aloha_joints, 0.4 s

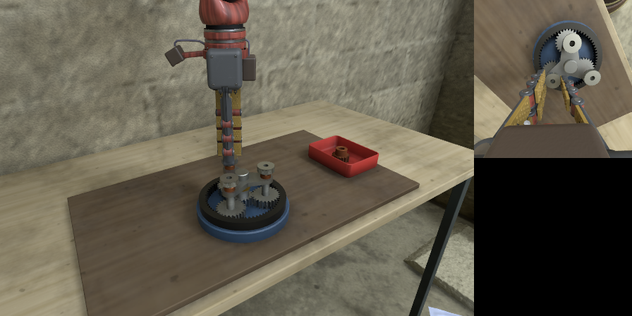R joints 12 22 35 86 1 37 141, 603 -124 124, 1 0 -100, -44 90 0, 27. Torso joints 262. Base. Camera 349 308 367, 43 -78 -46, -88 -47 -3
[0.218, 0.379, 0.615, 1.494, 0.013, 0.638, 2.453, 0.20, 0.262, 0.000, 0.000, 0.000]

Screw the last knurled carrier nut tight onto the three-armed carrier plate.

[0.218, 0.379, 0.615, 1.494, 0.014, 0.639, 2.437, 0.32, 0.262, 0.000, 0.000, 0.000]
